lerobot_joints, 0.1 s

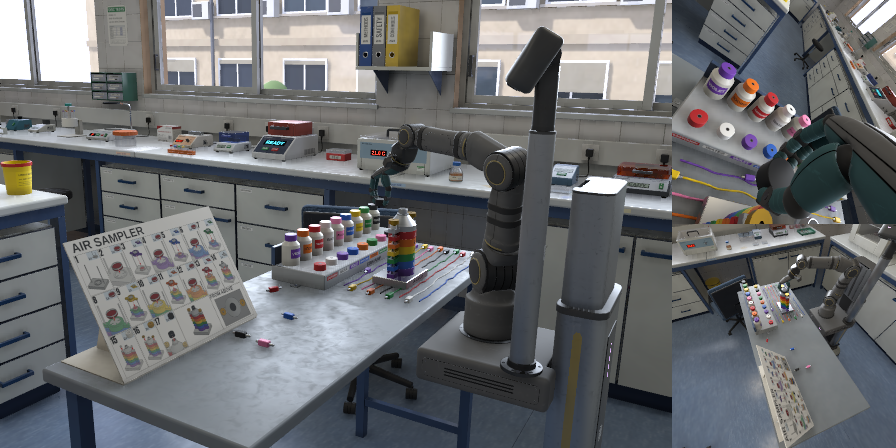R joints 47 -19 25 106 9 55 0, 421 -93 251, 0 1 -100, 92 -39 0, 27, tips 13 19 104, 17 58 105, 3 58 105. Torso joints 437. Base. Camera -365 1462 606, 50 -83 -24, -86 -52 1
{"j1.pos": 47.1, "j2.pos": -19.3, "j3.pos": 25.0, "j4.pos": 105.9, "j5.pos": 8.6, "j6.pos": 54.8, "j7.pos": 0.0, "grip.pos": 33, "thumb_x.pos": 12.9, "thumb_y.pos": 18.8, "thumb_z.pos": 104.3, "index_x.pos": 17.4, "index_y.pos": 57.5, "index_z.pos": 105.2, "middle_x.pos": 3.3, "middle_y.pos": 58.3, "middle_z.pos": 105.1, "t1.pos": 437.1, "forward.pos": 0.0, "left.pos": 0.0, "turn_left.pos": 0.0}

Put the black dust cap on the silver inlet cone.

{"j1.pos": 46.1, "j2.pos": -16.2, "j3.pos": 12.3, "j4.pos": 102.6, "j5.pos": 14.4, "j6.pos": 58.0, "j7.pos": -18.4, "grip.pos": 15, "thumb_x.pos": 14.9, "thumb_y.pos": 37.3, "thumb_z.pos": 99.6, "index_x.pos": 16.8, "index_y.pos": 45.5, "index_z.pos": 102.0, "middle_x.pos": 3.2, "middle_y.pos": 51.4, "middle_z.pos": 103.1, "t1.pos": 437.1, "forward.pos": -0.1, "left.pos": -0.1, "turn_left.pos": 0.0}
